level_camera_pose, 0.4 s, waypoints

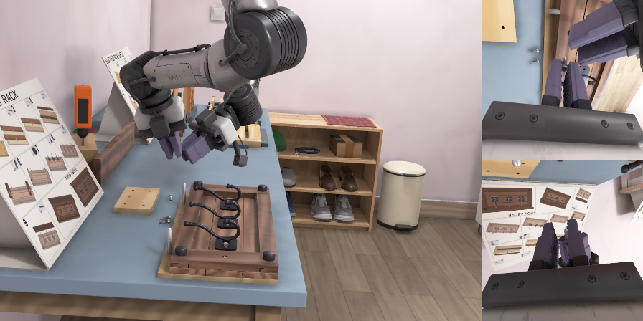R -93 326 1283, -64 55 -53, 64 0 -77, 15. L -122 310 1244, 32 91 27, 95 -32 -6, 8. Base. Camera 462, 2 25 97, 100 -6 0
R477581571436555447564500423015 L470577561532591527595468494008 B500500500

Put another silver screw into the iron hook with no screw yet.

R483578589459585466564501423015 L473577561528593524596472495000
